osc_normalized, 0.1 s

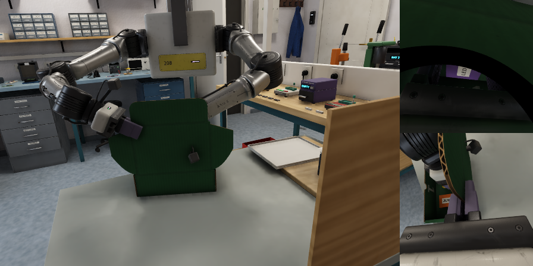R 609 -108 211, -4 86 -50, 100 3 -2, 3. L 530 21 36, 0 0 -100, 4 -100 0, 67. Camera 1248 67 429, -94 -1 -34, 1 100 -5

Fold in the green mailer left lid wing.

[0.000, 0.000, 0.000, 0.000, 0.000, 0.000, 1.00, -0.006, 0.000, 0.087, 0.000, 0.000, 0.000, -0.42]
